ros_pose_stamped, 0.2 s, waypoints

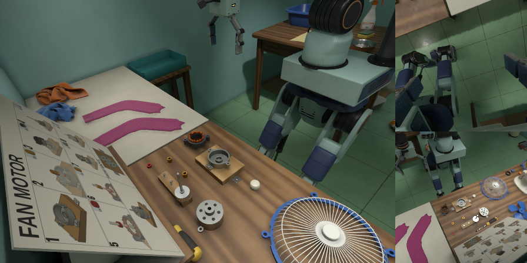R 220 -277 1036, 0 0 -100, 0 -100 0, 138. Base. Camera 766 393 1338, -39 -68 -63, -82 56 -10
pose: {position: {x: 0.2203, y: -0.2771, z: 1.0357}, orientation: {x: 1.000, y: 0.000, z: 0.000, w: 0.000}}
gripper: {position: 0.1380}
base: {forward: 0.0000, left: 0.0000, turn_left: 0.000}

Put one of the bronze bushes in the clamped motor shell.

pose: {position: {x: 0.2204, y: -0.2771, z: 1.0357}, orientation: {x: 1.000, y: 0.000, z: 0.000, w: 0.000}}
base: {forward: 0.0075, left: -0.0274, turn_left: 0.039}
